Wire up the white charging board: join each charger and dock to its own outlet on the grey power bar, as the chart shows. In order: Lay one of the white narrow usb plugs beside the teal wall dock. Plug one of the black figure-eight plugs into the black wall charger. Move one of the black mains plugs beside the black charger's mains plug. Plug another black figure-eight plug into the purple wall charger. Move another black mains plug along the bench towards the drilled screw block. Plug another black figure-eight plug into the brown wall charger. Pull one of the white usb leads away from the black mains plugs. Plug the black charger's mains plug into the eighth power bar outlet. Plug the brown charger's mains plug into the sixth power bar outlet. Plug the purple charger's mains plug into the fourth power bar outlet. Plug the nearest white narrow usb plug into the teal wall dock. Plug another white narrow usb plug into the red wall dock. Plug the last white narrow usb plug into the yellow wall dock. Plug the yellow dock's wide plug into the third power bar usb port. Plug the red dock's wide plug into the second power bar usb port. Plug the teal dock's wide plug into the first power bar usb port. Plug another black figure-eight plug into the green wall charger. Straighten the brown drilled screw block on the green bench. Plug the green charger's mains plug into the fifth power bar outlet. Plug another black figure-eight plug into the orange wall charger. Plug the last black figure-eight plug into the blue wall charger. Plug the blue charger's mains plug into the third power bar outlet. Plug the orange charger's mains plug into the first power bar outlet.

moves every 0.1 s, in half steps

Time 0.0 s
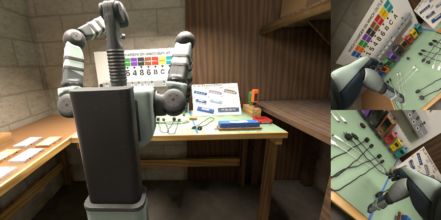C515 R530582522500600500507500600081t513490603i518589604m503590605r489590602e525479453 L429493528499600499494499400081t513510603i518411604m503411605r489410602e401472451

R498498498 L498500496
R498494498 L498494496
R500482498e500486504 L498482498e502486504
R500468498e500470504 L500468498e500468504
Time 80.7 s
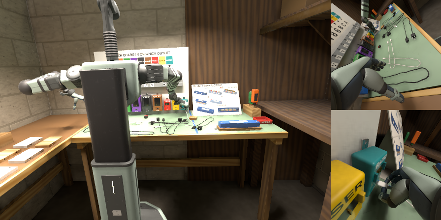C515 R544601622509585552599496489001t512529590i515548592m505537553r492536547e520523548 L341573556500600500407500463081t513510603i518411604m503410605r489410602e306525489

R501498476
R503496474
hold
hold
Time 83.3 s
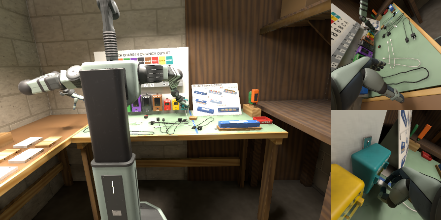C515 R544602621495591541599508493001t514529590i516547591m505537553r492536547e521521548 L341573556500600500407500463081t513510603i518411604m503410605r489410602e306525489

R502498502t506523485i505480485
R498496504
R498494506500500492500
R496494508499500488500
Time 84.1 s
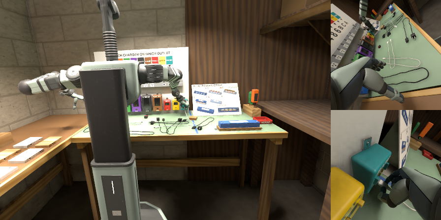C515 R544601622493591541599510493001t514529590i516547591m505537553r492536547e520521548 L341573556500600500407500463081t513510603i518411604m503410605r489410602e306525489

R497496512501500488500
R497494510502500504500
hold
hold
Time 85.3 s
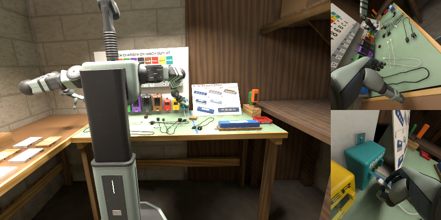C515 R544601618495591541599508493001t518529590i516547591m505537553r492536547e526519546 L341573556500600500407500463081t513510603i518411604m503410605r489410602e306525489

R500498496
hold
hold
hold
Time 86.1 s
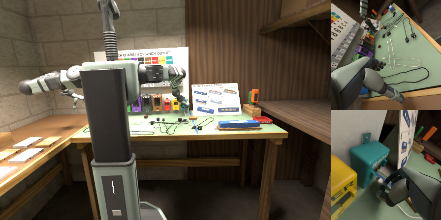C515 R543602619489592537599511504001t519529590i516547591m505537553r492536547e527519545 L341573556500600500407500463081t513510603i518411604m503410605r489410602e306525489

R503500510494484504500
R501498510t500523485
R500502506
R502502502
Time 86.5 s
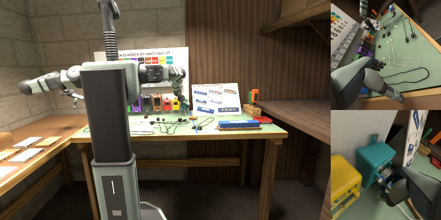C515 R544602621485593533599513510001t518529590i516547591m505537553r492536547e526519545 L341573556500600500407500463081t513510603i518411604m503410605r489410602e306525489

R502504500
R504504500
R504504502
hold
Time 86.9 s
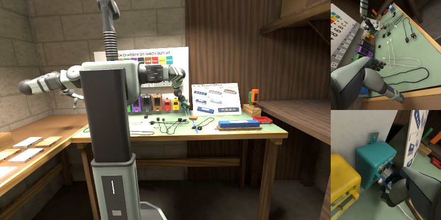C515 R544603621485593533599513510001t516529590i516547591m505537553r492536547e525520545 L341573556500600500407500463081t513510603i518411604m503410605r489410602e306525489

R500500502
R496496502
R494496504500500494500
R494496506499500490500
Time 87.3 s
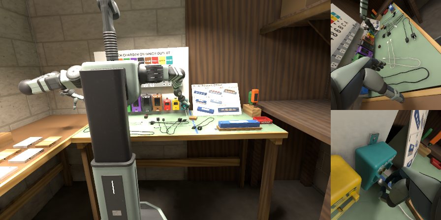C515 R544603621486593533599511510001t515529590i516548591m505537553r492536547e525520546 L341573556500600500407500463081t513510603i518411604m503410605r489410602e306525489

R494498508502500504500
R494496508503500520500
R496496508502500506500
R496496508499500484500
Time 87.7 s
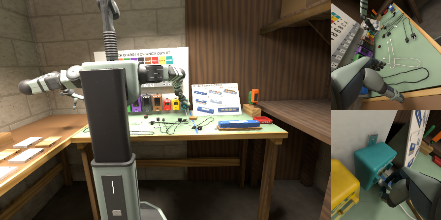C515 R544602622483593534598515510001t514529590i515548591m505537553r492536547e525520546 L341573556500600500407500463081t513510603i518411604m503410605r489410602e306525489

R494496508499498488500
R492496508500498504500
R494496506503500510500
hold
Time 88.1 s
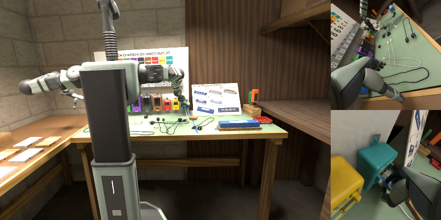C515 R544603622485593533599512510001t514529590i515548591m505537553r492536547e524520546 L341573556500600500407500463081t513510603i518411604m503410605r489410602e306525489

hold
hold
R496498504t503518490i504483489
R500498500t501506497i501493497
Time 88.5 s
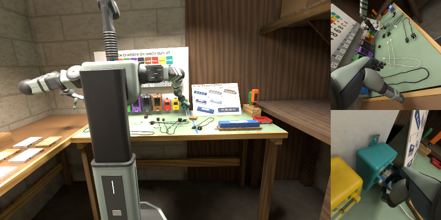C515 R544602622485593533599513510001t514529590i515548591m505537553r492536547e524520546 L341573556500600500407500463081t513510603i518411604m503410605r489410602e306525489

R500498500t500499500i500499500
Ri500500499
Ri500500499
R498498498502502500500t500500499i500501499
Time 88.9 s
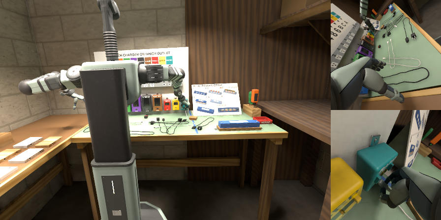C515 R544602622484593534599513510004t514527591i515549591m505537553r492536547e525520546 L341573556500600500407500463081t513510603i518411604m503410605r489410602e306525489

R497498488508510494500t501498499i500502500
R497496480515518487500t500495500i499506500m500499503r500499502
R495494476521522483500t501494500i499507500m500499506r500498505
R495494478521522485500t500497500i499505500m500499507r500498506
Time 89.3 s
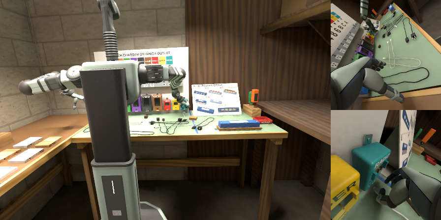C515 R544602620496590543600505500010t514522590i515554591m505536555r492535548e526519545 L341573556500600500407500463081t513510603i518411604m503410605r489410602e306525489

R497496486514514491500t501500500i500501500m500500505r500498505
Rm500500504r500499504
R500500498500500498500r500500503
hold
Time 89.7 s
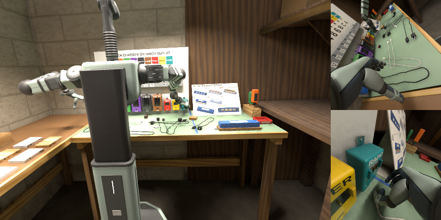C515 R544601619502587549600500495011t515522590i515556591m505536561r492534554e526520545 L341573556500600500407500463081t513510603i518411604m503410605r489410602e306525489

hold
R506498496t500501501i500499501
R508498496t500505501i501496501
hold
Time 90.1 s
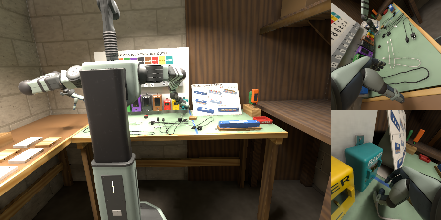C515 R544601618502588548600500495009t515523591i515555592m505536562r492534555e526520545 L341573556500600500407500463081t513510603i518411604m503410605r489410602e306525489

Rt500504500i501495500
R502500500i500495500
Rt500502500i500495500m500500501
R500498500i500495500
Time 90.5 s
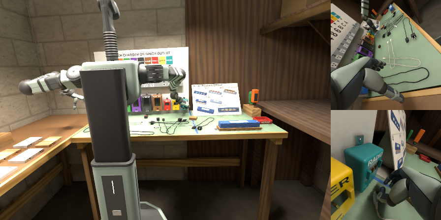C515 R544602619502588548600500495002t515528591i515548592m505536562r492534555e526520545 L341573556500600500407500463081t513510603i518411604m503410605r489410602e306525489

R498496502t500502500i501495500
R496496506t500504499i501495499
R496496506t499504499
R496498506t500505500
